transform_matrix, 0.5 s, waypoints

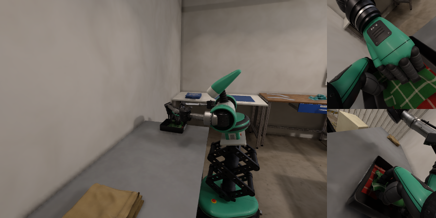R 496 -144 48, -1 17 -99, -4 98 17, 23, tips 15 30 123, 21 67 125, 4 68 125, -12 69 122, -27 68 110. L 589 -143 50, 0 14 -99, -3 99 13, 24, tips 15 -29 124, 21 -68 125, 4 -69 125, -12 -68 122, -28 -69 109. Base. Camera 23 1377 681, 38 -88 -29, -92 -40 -1
right matrix: -0.999 -0.036 -0.007 0.496 -0.037 0.985 0.170 -0.144 0.001 0.170 -0.985 0.048; gripper: 0.023; thumb: 0.015 0.030 0.123; index: 0.021 0.067 0.125; middle: 0.004 0.068 0.125; ring: -0.012 0.069 0.122; little: -0.027 0.068 0.110
left matrix: -0.999 -0.033 0.002 0.589 -0.033 0.990 0.135 -0.143 -0.007 0.135 -0.991 0.050; gripper: 0.024; thumb: 0.015 -0.029 0.124; index: 0.021 -0.068 0.125; middle: 0.004 -0.069 0.125; ring: -0.012 -0.068 0.122; little: -0.028 -0.069 0.109
base: 0.000 0.000 0.000

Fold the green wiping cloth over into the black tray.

right matrix: -0.999 -0.036 -0.007 0.496 -0.037 0.985 0.170 -0.152 0.001 0.170 -0.985 0.052; gripper: 0.035; thumb: 0.015 0.021 0.124; index: 0.021 0.072 0.125; middle: 0.004 0.072 0.125; ring: -0.013 0.071 0.121; little: -0.027 0.074 0.109
left matrix: -0.999 -0.034 0.004 0.589 -0.034 0.991 0.126 -0.152 -0.008 0.125 -0.992 0.054; gripper: 0.034; thumb: 0.015 -0.022 0.124; index: 0.021 -0.071 0.126; middle: 0.004 -0.071 0.125; ring: -0.012 -0.072 0.122; little: -0.028 -0.073 0.109
base: 0.000 -0.001 -0.001
